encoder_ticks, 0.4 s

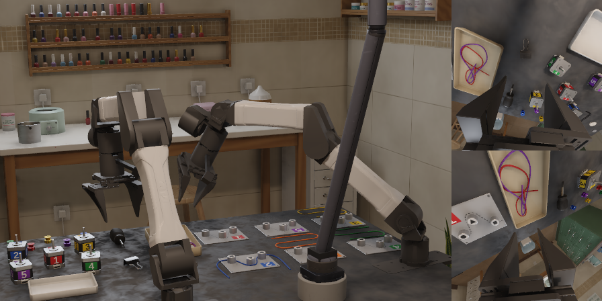R joints 40 52 37 62 88 52, 470 90 907, 35 33 -88, 13 91 40, 40. L joints 1 27 72 83 89 2, 399 293 917, -3 -1 -100, -3 100 -1, 75. Camera -1192 821 1405, 87 -44 -20, -45 -89 -2
2498,2635,2474,2755,3051,2634,40,2056,2354,2873,2987,3066,2072,75

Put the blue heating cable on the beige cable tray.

2493,2620,2509,2754,3049,2623,40,2065,2342,2913,2972,3068,2079,41
